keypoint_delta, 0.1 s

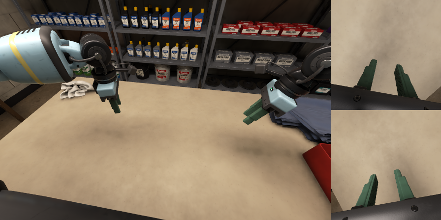R 277 324 284, -35 94 6, 46 12 88, 34. L -185 344 356, 1 100 0, 19 0 -98, 36. Base. Head 8 46. Camera 1338, 0 72 70, 100 0 0

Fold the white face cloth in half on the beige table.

L500500500 B503532500 E500501
